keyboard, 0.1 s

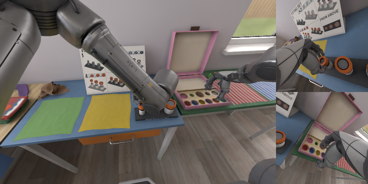R 360 333 361, 0 100 0, 3 0 100, 60, tips 12 13 134, 26 89 135, 7 89 136, -11 44 71. L 22 406 351, 0 100 0, 68 0 -73, 40, tips 14 -23 134, 25 -79 135, 7 -79 135, -11 -43 71. Base. Head -8 42. Camera 1250, 0 67 74, 100 0 0

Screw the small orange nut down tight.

L> x7 thumb 1 -3 0 index 0 3 0 middle 0 3 0
